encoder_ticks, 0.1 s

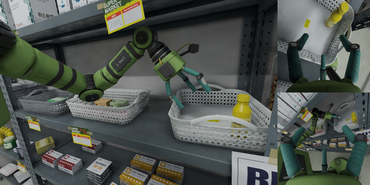R joints 37 65 -5 141 -71 50 2, 368 -91 347, 36 91 -22, 92 -39 -9, 102. L joints 42 40 -25 113 -123 89 60, 553 181 122, 51 -34 -79, 19 -85 49, 89. Torso joints 754. Camera 281 -153 251, 27 93 -25, 95 -30 -8
2468,2790,1993,3655,1238,2613,2074,102,2522,2498,1765,3329,646,3062,2728,89,754

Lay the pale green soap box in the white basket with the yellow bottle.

2470,2791,1991,3656,1236,2613,2076,102,2362,2633,1924,3434,746,2991,2714,89,754
